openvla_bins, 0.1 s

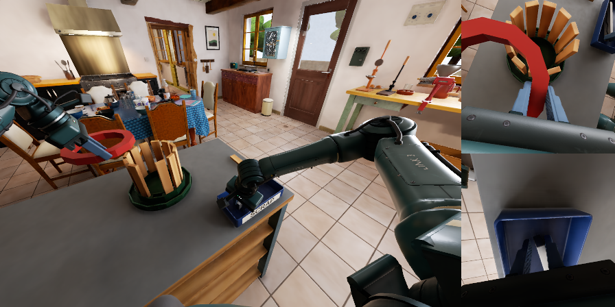R 32 187 557, -9 65 75, -77 -53 37, 24. L -377 -1 461, 32 59 74, 68 41 -61, 26. Base. Camera 491, 0 -83 -56

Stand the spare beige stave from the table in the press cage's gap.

128 123 124 128 128 128 55 128 128 128 128 128 128 0 128 128 128
